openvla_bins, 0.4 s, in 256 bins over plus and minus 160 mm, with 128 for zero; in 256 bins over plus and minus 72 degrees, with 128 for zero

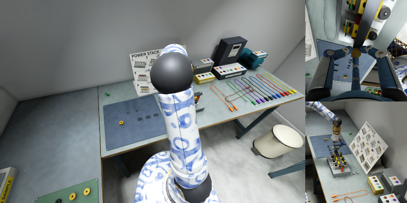R 116 -23 763, 0 66 75, 7 75 -66, 21, tips 0 -18 147, 16 9 146, -17 8 147. Base. Camera 689, 0 -65 -76

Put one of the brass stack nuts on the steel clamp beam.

128 128 128 128 84 77 48 128 124 128 131 130 128 124 130 128 128 128 128
